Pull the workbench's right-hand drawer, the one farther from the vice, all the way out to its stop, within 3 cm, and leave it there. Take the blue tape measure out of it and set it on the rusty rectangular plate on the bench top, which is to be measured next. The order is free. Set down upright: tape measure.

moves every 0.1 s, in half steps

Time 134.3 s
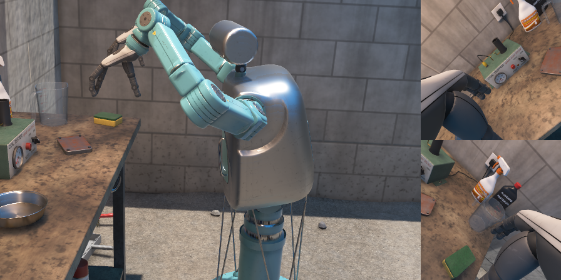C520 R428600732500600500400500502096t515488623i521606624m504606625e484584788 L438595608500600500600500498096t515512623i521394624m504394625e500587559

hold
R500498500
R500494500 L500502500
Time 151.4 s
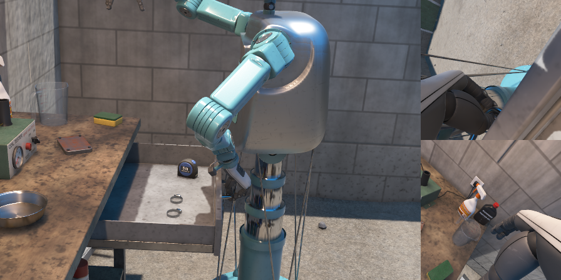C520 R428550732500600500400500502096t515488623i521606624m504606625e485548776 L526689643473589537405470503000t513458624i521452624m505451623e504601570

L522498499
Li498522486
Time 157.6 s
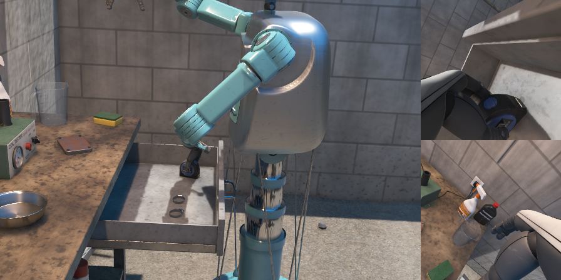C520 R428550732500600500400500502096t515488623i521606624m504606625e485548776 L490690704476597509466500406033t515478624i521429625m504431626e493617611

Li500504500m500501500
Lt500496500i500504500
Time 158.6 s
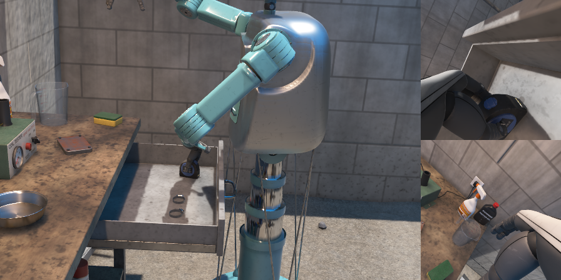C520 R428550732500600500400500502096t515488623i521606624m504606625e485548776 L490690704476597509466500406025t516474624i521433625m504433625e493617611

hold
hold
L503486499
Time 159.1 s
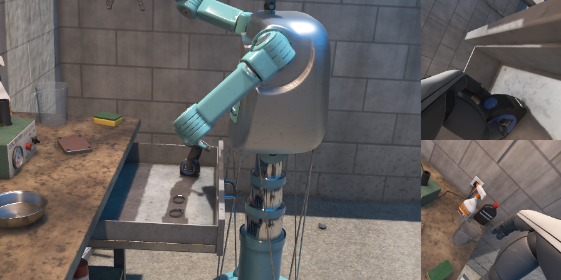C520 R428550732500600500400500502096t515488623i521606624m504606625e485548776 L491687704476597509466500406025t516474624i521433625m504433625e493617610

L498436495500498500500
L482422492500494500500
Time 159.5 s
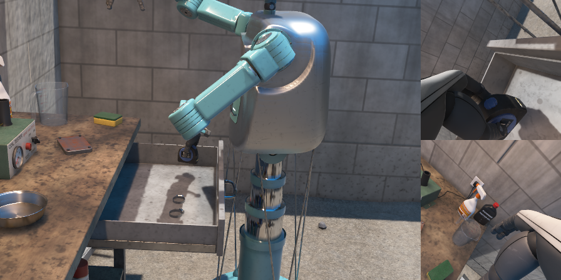C520 R428550732500600500400500502096t515488623i521606624m504606625e485548776 L487672702475597508469500405025t516474624i521433625m504433625e489611605

L434420480500478500500e473454477
L428424480500474500500
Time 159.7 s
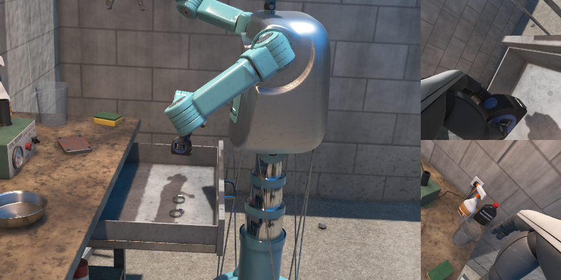C520 R428550732500600500400500502096t515488623i521606624m504606625e485548776 L480664699475597506477500403025t516474624i521433625m504433625e487607603

L428424480500472500500
L424428478500470500500
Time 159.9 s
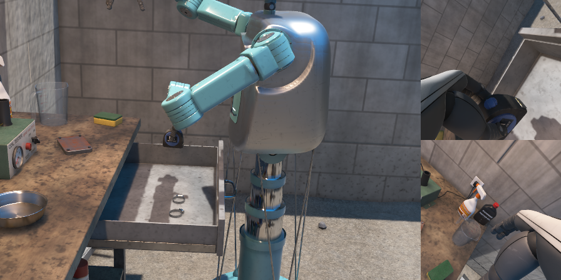C520 R428550732500600500400500502096t515488623i521606624m504606625e485548776 L473656697474597503487500401025t516474624i521433625m504433625e485602600

L420432478500470500500
L414440476500468500500
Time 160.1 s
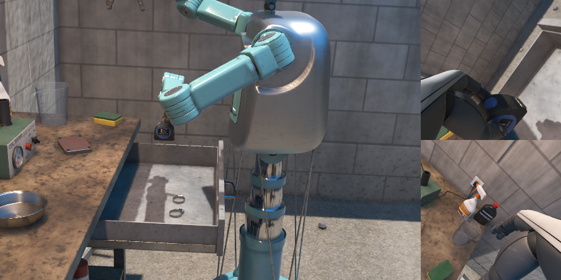C520 R428550732500600500400500502096t515488623i521606624m504606625e485548776 L464649694474597501498500400025t516474624i521433625m504433625e483599599

L411448474500466500500
L408460470500466500500
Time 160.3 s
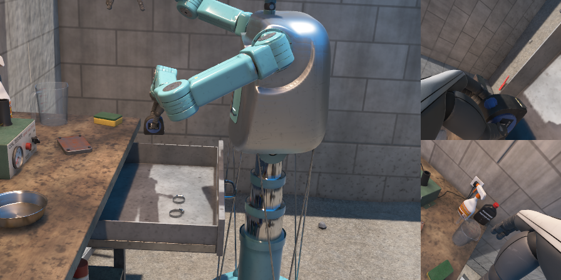C520 R428550732500600500400500502096t515488623i521606624m504606625e485548776 L455643692475597498510500400025t516474624i521433625m504433625e482596598

L404470469499466502500
L400480469499466502500
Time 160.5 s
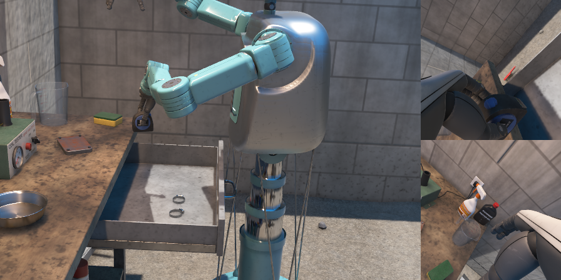C520 R428550732500600500400500502096t515488623i521606624m504606625e485548776 L445640688475597494522500402025t516474624i521433625m504433625e481594598

L398488468500466500500
L399496466500466500500e489484515
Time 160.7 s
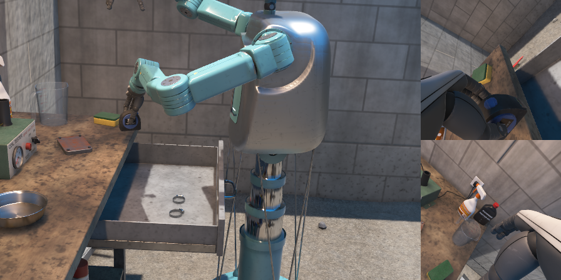C520 R428550732500600500400500502096t515488623i521606624m504606625e485548776 L434639685476597491534500406025t516474624i521433625m504433625e480593599

L401500467499468502500
L399498466499470502500
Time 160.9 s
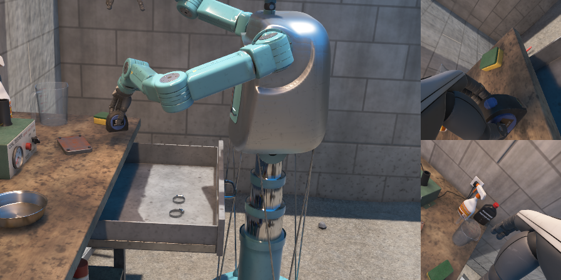C520 R428550732500600500400500502096t515488623i521606624m504606625e485548776 L424639681477597488545499411025t516474624i521433625m504433625e479591601

L400498469502472501500
L404500469501476503500
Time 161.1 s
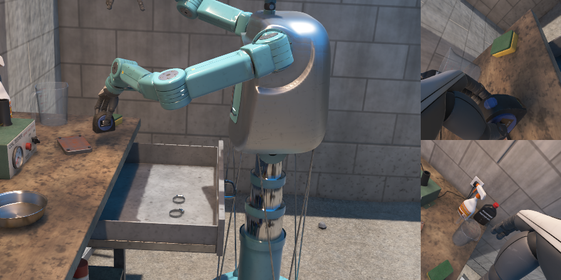C520 R428550732500600500400500502096t515488623i521606624m504606625e485548776 L413639677479597486554500416025t516474624i521433625m504433625e478590605

L410502471499480502500
L421502475499486502500
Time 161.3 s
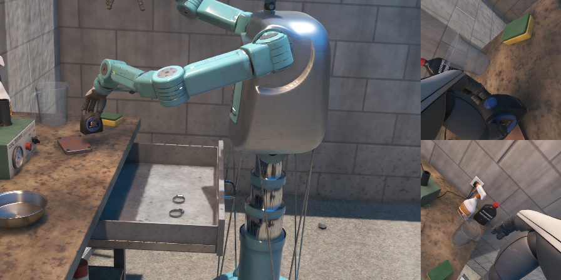C520 R428550732500600500400500502096t515488623i521606624m504606625e485548776 L404640674480597485560500420025t516474624i521433625m504433625e476589609

L437506479499490502500
L454506485499494502500
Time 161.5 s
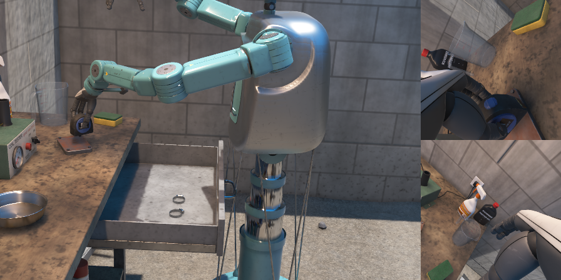C520 R428550732500600500400500502096t515488623i521606624m504606625e485548776 L397640671481597484564499423025t516474624i521433625m504433625e475588614

L468502492
L484500497
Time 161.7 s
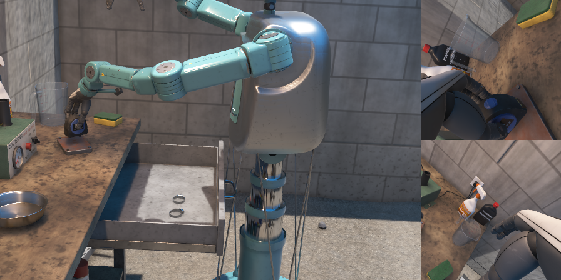C520 R428550732500600500400500502096t515488623i521606624m504606625e485548776 L393641670481597483564500423025t516474624i521433625m504433625e475587617

hold
hold
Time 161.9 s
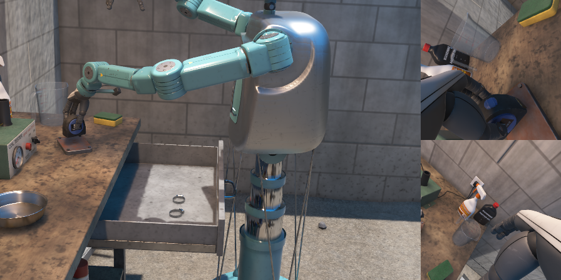C520 R428550732500600500400500502096t515488623i521606624m504606625e485548776 L393641670480597483564500423025t516474624i521433625m504433625e475587618

hold
L500508500
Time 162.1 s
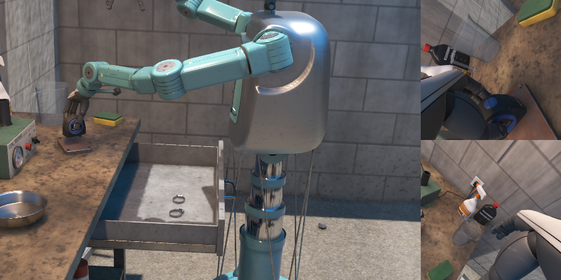C520 R428550732500600500400500502096t515488623i521606624m504606625e485548776 L393641670480597483564500423025t516474624i521433625m504433625e475587618

L500516500
L500520500
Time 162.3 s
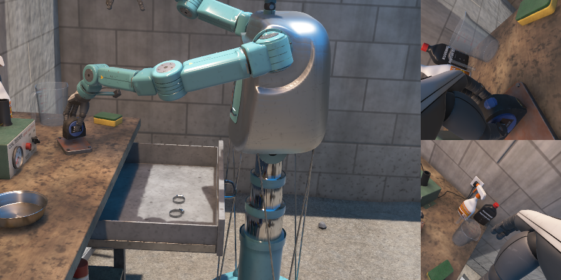C520 R428550732500600500400500502096t515488623i521606624m504606625e485548776 L393643670480597483564500423025t516474624i521433625m504433625e475588619

L501520498
L500518500
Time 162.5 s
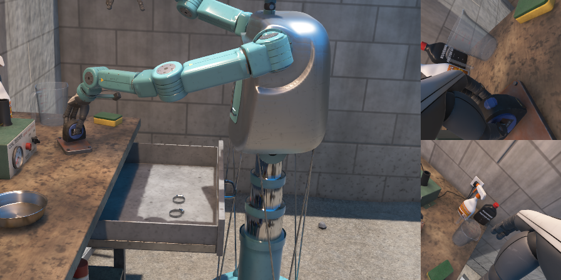C520 R428550732500600500400500502096t515488623i521606624m504606625e485548776 L393646670480597483564500423025t516474624i521433625m504433625e475589619

L502516501t503461482
L502512501
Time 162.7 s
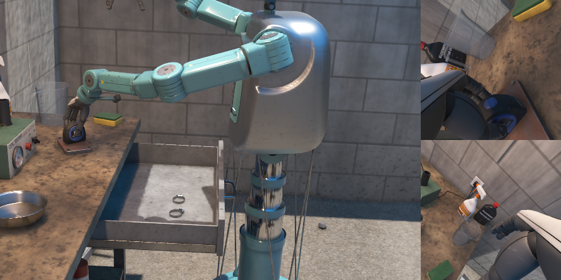C520 R428550732500600500400500502096t515488623i521606624m504606625e485548776 L393647670480597483564500423025t515474624i521433625m504433625e476590620

L500508500
L499504502
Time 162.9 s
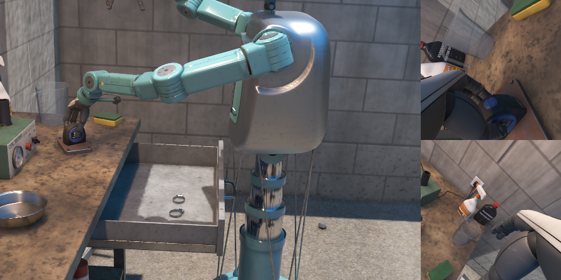C520 R428550732500600500400500502096t515488623i521606624m504606625e485548776 L393648670480597483564500423025t515474624i521433625m504433625e476590620

hold
hold
hold
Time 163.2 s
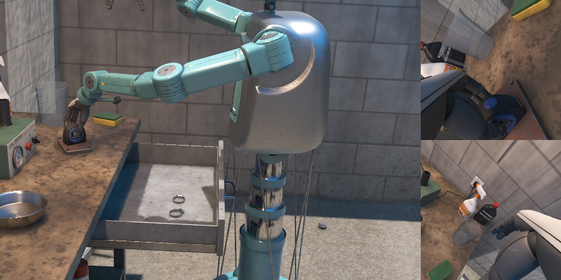C520 R428550732500600500400500502096t515488623i521606624m504606625e485548776 L393648670480597483564500423025t515474624i521433625m504433625e476590621

Lt501479493i500514496m501508497
Lt500500501i500501500m500501500
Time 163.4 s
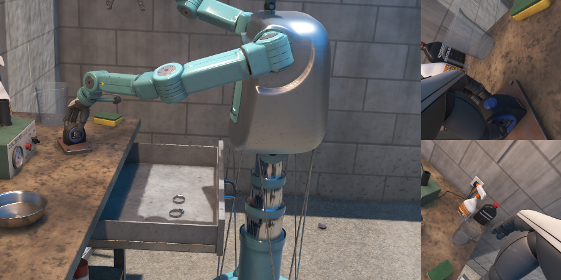C520 R428550732500600500400500502096t515488623i521606624m504606625e485548776 L393648670480597483564500423026t515475624i521433625m504433625e476590621

Lt500501500i500499500m500499500
Lt500501500i500498500m500498500
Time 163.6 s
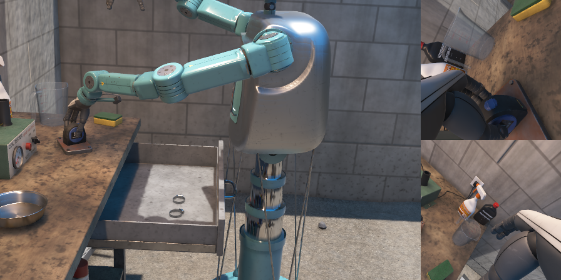C520 R428550732500600500400500502096t515488623i521606624m504606625e485548776 L393648670480597483564500423030t515477625i521432625m504432626e476590621

L501502498t500500499i500498500m500498500
Lt500501500i500497500m500497500
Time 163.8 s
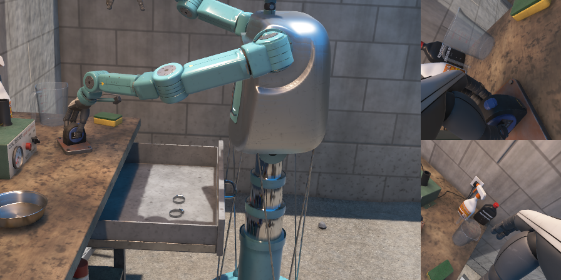C520 R428550732500600500400500502096t515488623i521606624m504606625e485548776 L393648670480597483564500423031t515477624i521431625m504431626e476590621

Lt500508500i500491500m500492500
Lt500510500i500489500m500491500
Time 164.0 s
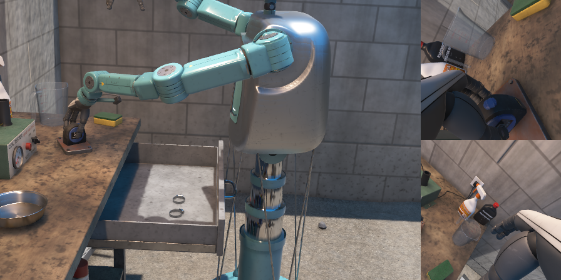C520 R428550732500600500400500502096t515488623i521606624m504606625e485548776 L393648670480597483564500423040t515481624i521425625m504426626e476590620

Lt500507500i500493500
Li500498500
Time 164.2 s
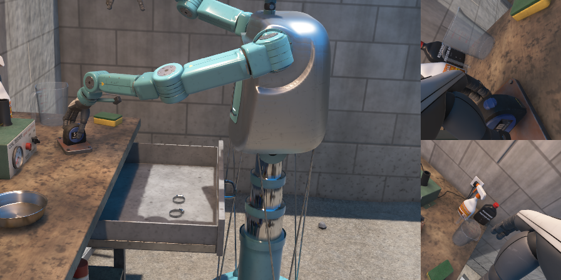C520 R428550732500600500400500502096t515488623i521606624m504606625e485548776 L393648670480597483564500423050t515486624i521421625m504421626e476590620

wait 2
L502492501
L505478504
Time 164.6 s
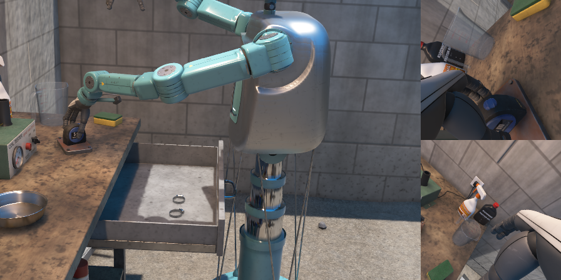C520 R428550732500600500400500502096t515488623i521606624m504606625e485548776 L393648670480597483564500423050t515486624i521421625m504421626e476590620

L508458506t500501500i500498500m500498500
L514440509e492472474
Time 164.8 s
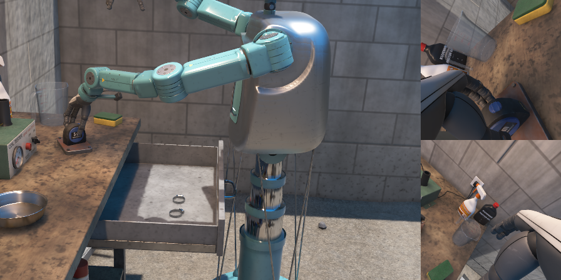C520 R428550732500600500400500502096t515488623i521606624m504606625e485548776 L394644671480597483564500423050t515486624i521421625m504421626e475589618

L529434505t500502500i500497500m500497500e494470455
L550436497
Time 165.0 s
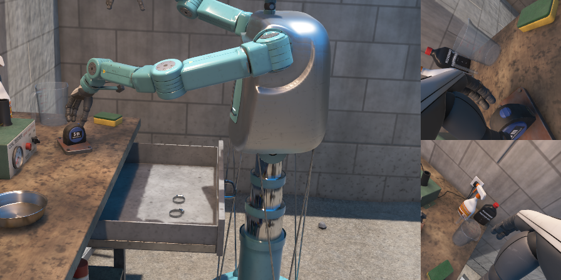C520 R428550732500600500400500502096t515488623i521606624m504606625e485548776 L396637672480596483564500423052t515487624i521419625m504419626e475585614

L564448486t500503500i500497500m500497500
L567462480i500498500
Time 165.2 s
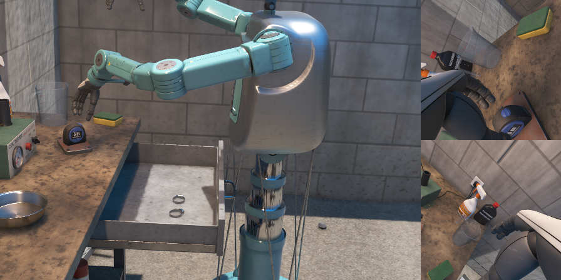C520 R428550732500600500400500502096t515488623i521606624m504606625e485548776 L403631670480596483564500423055t515488624i521418625m504418626e476584606

L557478482t500503500i500497500m500497500
L543486487
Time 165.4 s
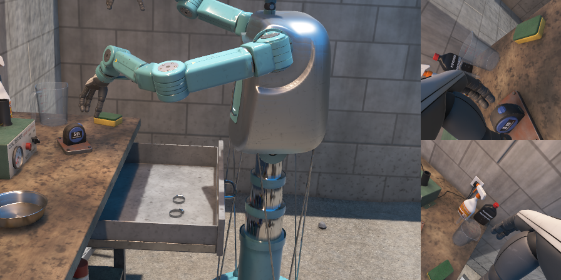C520 R428550732500600500400500502096t515488623i521606624m504606625e485548776 L409628668480596483564500423058t515489624i521416625m504416626e477584600

L526492492
hold
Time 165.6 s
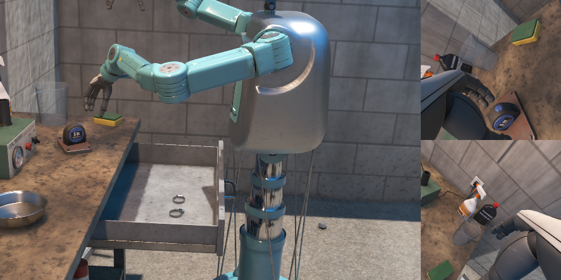C520 R428550732500600500400500502096t515488623i521606624m504606625e485548776 L412627668480596483564500423060t515490624i521415625m504415626e478584598

L503500499
hold
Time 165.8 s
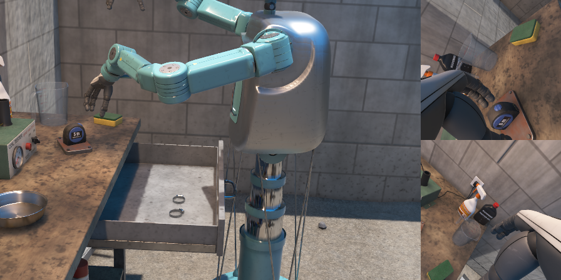C520 R428550732500600500400500502096t515488623i521606624m504606625e485548776 L412627667480597483564500423060t515491624i521415625m504415626e478584597

hold
hold
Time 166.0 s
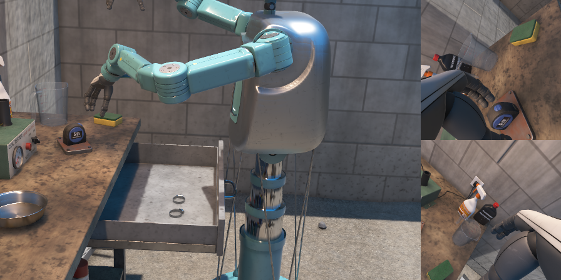C520 R428550732500600500400500502096t515488623i521606624m504606625e485548776 L413627667480597483564500423061t515491624i521415625m504415626e478584597

hold
hold
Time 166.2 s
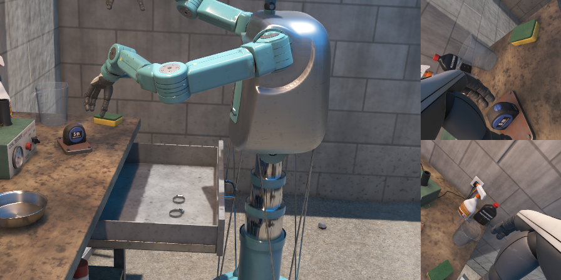C520 R428550732500600500400500502096t515488623i521606624m504606625e485548776 L413627667480597483564500423061t515491624i521415625m504415626e478584597

hold
hold
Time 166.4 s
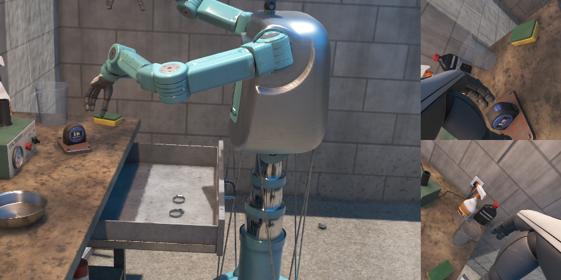C520 R428550732500600500400500502096t515488623i521606624m504606625e485548776 L412627667480597483564500423061t515491624i521415625m504415626e478584597

done
